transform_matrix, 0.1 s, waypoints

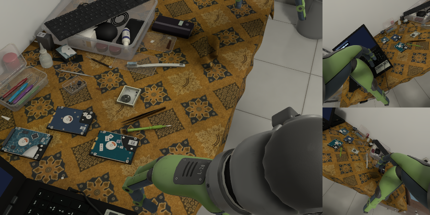R 564 -218 972, 0 0 -100, 100 0 0, 118, tips 15 -28 141, 23 110 144, 6 110 144. L 581 287 966, 0 0 -100, -100 0 0, 109, tips 15 28 141, 20 -110 144, 5 -83 140. Camera 531 489 1453, 24 -58 -78, -92 -38 0
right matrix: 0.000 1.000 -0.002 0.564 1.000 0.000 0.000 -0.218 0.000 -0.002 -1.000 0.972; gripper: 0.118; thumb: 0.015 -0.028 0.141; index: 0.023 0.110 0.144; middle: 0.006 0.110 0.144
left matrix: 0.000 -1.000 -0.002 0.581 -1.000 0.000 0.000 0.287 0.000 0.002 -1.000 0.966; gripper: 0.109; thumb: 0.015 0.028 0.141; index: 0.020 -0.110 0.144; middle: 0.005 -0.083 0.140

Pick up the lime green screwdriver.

right matrix: 0.000 1.000 -0.001 0.565 1.000 0.000 0.000 -0.219 0.000 -0.001 -1.000 0.972
left matrix: 0.000 -1.000 -0.001 0.581 -1.000 0.000 0.000 0.288 0.000 0.001 -1.000 0.966; gripper: 0.084; thumb: 0.015 0.027 0.141; index: 0.016 -0.110 0.144; middle: 0.006 -0.033 0.081
